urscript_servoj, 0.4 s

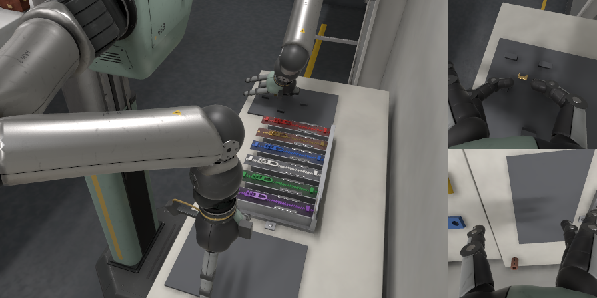R joints 116 78 -127 126 -77 -3 47, 378 -388 122, 1 1 -100, 1 100 1, 126, tips 0 -76 145, 23 101 130, 0 74 147, -23 103 129. L joints 95 20 -141 115 -79 -2 12, 334 333 22, -20 60 -78, 98 20 -9, 25, tips 0 22 129, 23 -103 129, 0 -21 131, -23 -103 129. Torso joints 805. Base. Camera 511 -760 761, -23 70 -67, 95 31 0
servoj([2.0219, 1.3634, -2.2139, 2.2078, -1.3428, -0.0487, 0.8173]) # right
rq_move(0) # right
set_thumb([0.000, -0.076, 0.145]) # right
set_index([0.023, 0.101, 0.130]) # right
set_middle([0.000, 0.074, 0.147]) # right
set_ring([-0.023, 0.103, 0.129]) # right
servoj([1.6557, 0.3511, -2.4645, 2.0055, -1.3850, -0.0432, 0.2034]) # left
rq_move(204) # left
set_thumb([0.000, 0.022, 0.129]) # left
set_index([0.023, -0.103, 0.129]) # left
set_middle([0.000, -0.021, 0.131]) # left
set_ring([-0.023, -0.103, 0.129]) # left
set_torso([0.805])
set_base([0.000, 0.000, 0.0000])

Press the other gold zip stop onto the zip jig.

servoj([2.0222, 1.3642, -2.2138, 2.2085, -1.3432, -0.0490, 0.8174]) # right
set_index([0.023, 0.104, 0.128]) # right
servoj([1.6551, 0.3456, -2.4765, 2.0436, -1.3844, -0.0983, 0.2152]) # left
rq_move(201) # left
set_base([0.000, 0.000, -0.0001])
